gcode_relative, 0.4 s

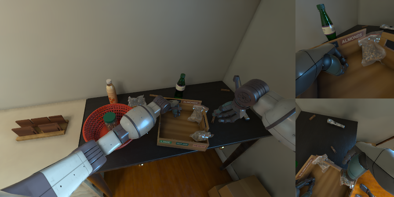R 673 -260 951, 15 56 -82, 17 -83 -53, 25, tips 22 40 151, 29 79 153, 6 90 154. L 780 -60 774, -2 -36 -93, -99 10 -2, 0, tips 22 -62 150, 32 -70 155, 7 -50 146. Base. Head 12 44. Camera 137 17 1528, 70 15 -69, 21 -98 0

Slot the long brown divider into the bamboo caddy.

T1 G91 G1 X0.1 Y0.3 Z-14.6 A0.1 B-2.4 C-7.6 S39.9
